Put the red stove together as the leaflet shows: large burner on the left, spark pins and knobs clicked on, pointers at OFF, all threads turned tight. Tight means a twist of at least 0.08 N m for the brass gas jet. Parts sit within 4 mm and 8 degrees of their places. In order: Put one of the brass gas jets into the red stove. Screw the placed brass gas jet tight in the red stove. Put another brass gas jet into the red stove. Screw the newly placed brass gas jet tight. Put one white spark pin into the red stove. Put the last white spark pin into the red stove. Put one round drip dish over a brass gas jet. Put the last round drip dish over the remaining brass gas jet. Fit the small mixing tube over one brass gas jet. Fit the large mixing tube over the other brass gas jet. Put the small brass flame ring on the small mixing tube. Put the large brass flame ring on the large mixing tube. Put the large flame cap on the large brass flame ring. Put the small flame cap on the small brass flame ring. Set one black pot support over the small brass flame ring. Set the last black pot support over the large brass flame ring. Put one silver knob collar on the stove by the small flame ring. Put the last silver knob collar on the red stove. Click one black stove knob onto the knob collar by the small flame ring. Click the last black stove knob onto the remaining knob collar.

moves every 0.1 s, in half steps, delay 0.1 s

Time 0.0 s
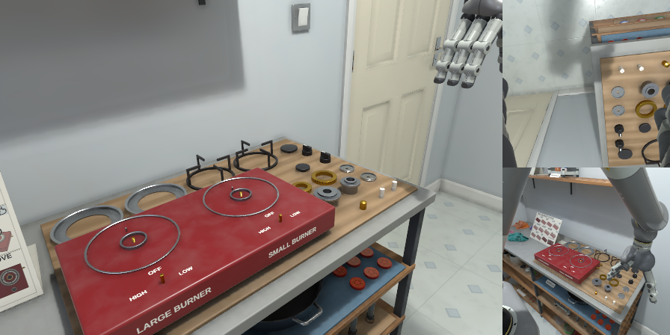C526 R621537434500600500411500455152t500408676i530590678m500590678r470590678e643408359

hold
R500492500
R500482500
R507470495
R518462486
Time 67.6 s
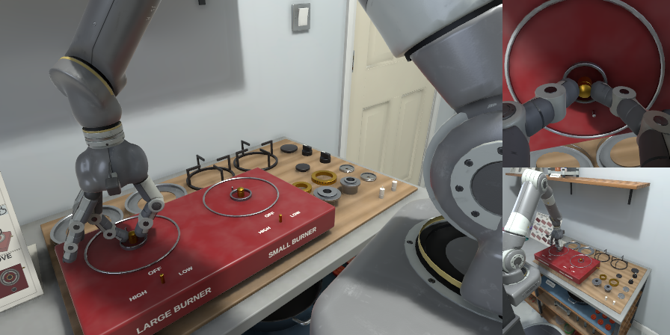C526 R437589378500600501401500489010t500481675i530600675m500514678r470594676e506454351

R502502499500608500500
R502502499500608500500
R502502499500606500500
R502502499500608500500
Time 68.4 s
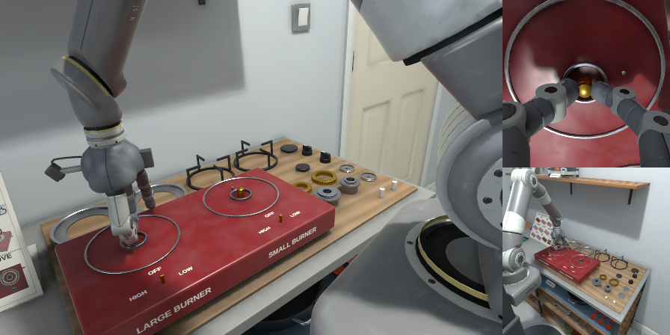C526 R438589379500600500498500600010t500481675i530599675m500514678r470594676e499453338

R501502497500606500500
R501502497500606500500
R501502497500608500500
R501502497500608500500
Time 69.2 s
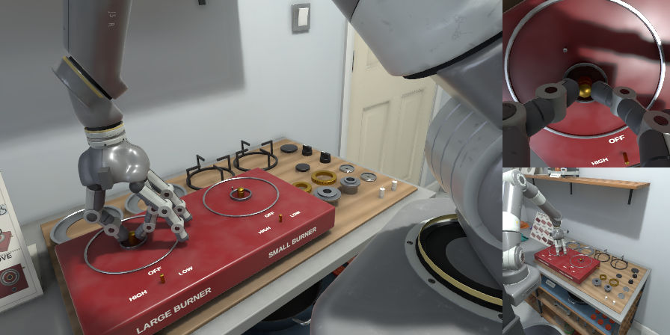C526 R438589378500600500600500493010t500481675i530599675m500514678r470594676e490456323

R499502498500606500500
R499502498500596500500
R499502498502582499500
R499502498502564499500e478518467
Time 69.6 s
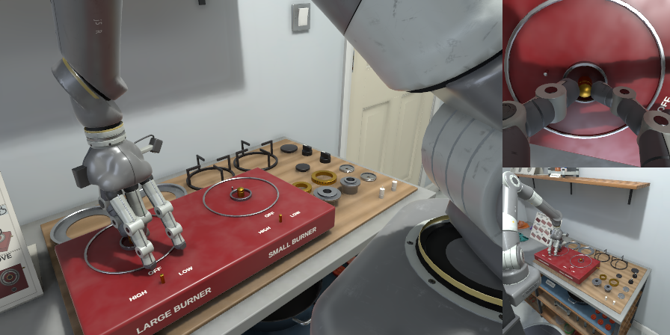C526 R438589378500600500569500427010t500481675i530599675m500514678r470594676e485460315

R499502498500546500500e476522463
R500502500500524500500
R500502500500508500500
hold
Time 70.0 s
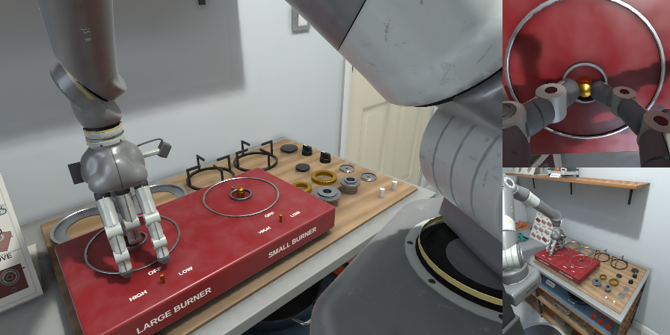C526 R438589378500600500550500413010t500481675i530599675m500514678r470594676e482462311

hold
R500500500t500507497i500499500m500488495e495506491
R500498500t500501500i500499500m500499500e492508486
R500496500t500499500i500501500m500501500e493508488
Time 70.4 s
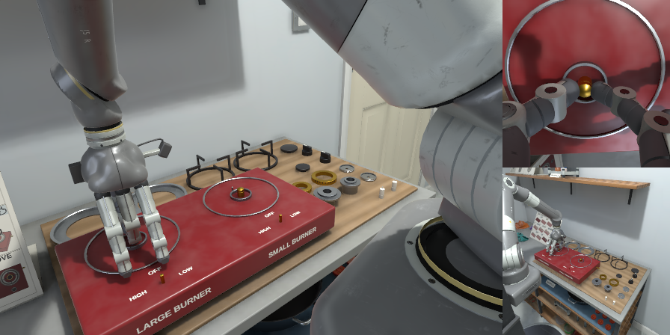C526 R438589378500600500550500414011t500480675i530598675m500515678r470594676e481463309

R500496500500496500500t500497500i500501500m500502500e495504491
R500498500500476500500t500496500m500503500e504496503
R502500499500452500500t500496500m500503500
R503500501500424500500i500503498m500505500r500504498
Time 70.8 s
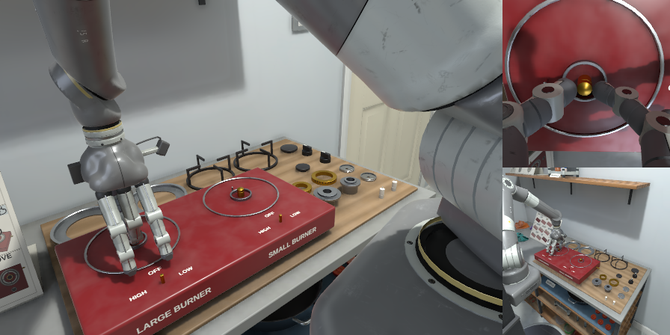C526 R438589378500600500566500425018t500477676i530599675m500518678r470594676e482463310

R501500502500402500500t500499500i500513492r500516492
R501500502500394500500i500515491r500520489
R501500502500394500500i500515490r500517490
R501498502500394500500i500512491r500516489
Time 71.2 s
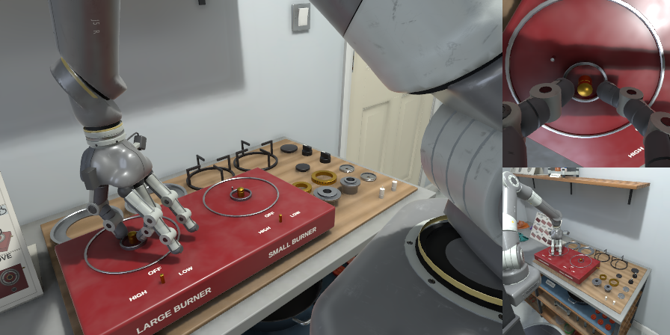C526 R438589378500600500600500494023t500476676i530614666m500521678r470612667e487458318

R498498501500394500500i500506495
R500500500500392500500i500506495r500509493
R500500500500394500500i500505496
R500500500499394498500i500505496
